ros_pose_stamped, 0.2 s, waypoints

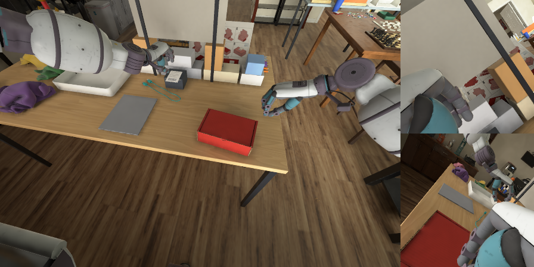R 684 -164 189, 7 24 -97, 16 96 25, 0, tips 22 48 153, 30 65 155, 6 65 155. L 901 325 215, 52 -5 -85, -85 11 -52, 39, tips 22 -29 153, 30 -87 155, 6 -88 155. Base. Camera 192 15 630, 60 12 -79, 20 -98 0
right_pose: {position: {x: 0.6835, y: -0.1637, z: 0.1888}, orientation: {x: 0.082, y: 0.989, z: 0.123, w: 0.023}}
right_gripper: {position: 0.0000}
right_thumb: {thumb_x: 0.0215, thumb_y: 0.0481, thumb_z: 0.1530}
right_index: {index_x: 0.0300, index_y: 0.0652, index_z: 0.1548}
right_middle: {middle_x: 0.0058, middle_y: 0.0646, middle_z: 0.1546}
left_pose: {position: {x: 0.9008, y: 0.3245, z: 0.2147}, orientation: {x: -0.636, y: 0.723, z: -0.198, w: 0.184}}
left_gripper: {position: 0.0389}
left_thumb: {thumb_x: 0.0215, thumb_y: -0.0286, thumb_z: 0.1534}
left_index: {index_x: 0.0298, index_y: -0.0875, index_z: 0.1550}
left_middle: {middle_x: 0.0056, middle_y: -0.0883, middle_z: 0.1545}
base: {forward: 0.0000, left: 0.0000, turn_left: 0.000}

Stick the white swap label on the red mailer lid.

right_pose: {position: {x: 0.6831, y: -0.1637, z: 0.1892}, orientation: {x: 0.085, y: 0.989, z: 0.121, w: 0.023}}
right_thumb: {thumb_x: 0.0224, thumb_y: 0.0581, thumb_z: 0.1502}
right_index: {index_x: 0.0290, index_y: 0.0579, index_z: 0.1525}
right_middle: {middle_x: 0.0058, middle_y: 0.0615, middle_z: 0.1531}
left_pose: {position: {x: 0.9082, y: 0.3485, z: 0.1867}, orientation: {x: -0.661, y: 0.661, z: -0.251, w: 0.251}}
left_gripper: {position: 0.0286}
left_thumb: {thumb_x: 0.0216, thumb_y: -0.0340, thumb_z: 0.1529}
left_index: {index_x: 0.0298, index_y: -0.0814, index_z: 0.1543}
left_middle: {middle_x: 0.0056, middle_y: -0.0828, middle_z: 0.1541}
base: {forward: 0.0004, left: -0.0003, turn_left: 0.000}
